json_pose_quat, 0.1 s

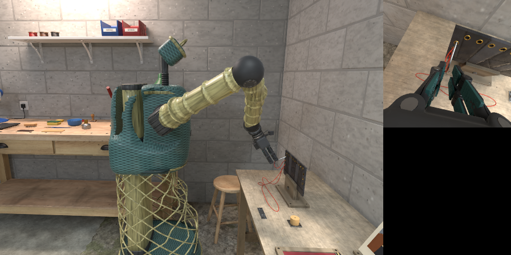R 661 -124 867, 55 1 -84, 0 -100 -1, 18. Base. Camera 265 -1426 1326, -4 98 -22, 100 4 0
{"arm": {"position": [0.661, -0.124, 0.867], "rotation": [0.006, -0.959, 0.000, -0.285], "gripper": 0.018}, "base": [0.000, 0.000, 0.000]}

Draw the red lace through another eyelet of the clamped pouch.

{"arm": {"position": [0.662, -0.124, 0.855], "rotation": [0.005, -0.961, 0.000, -0.276]}}
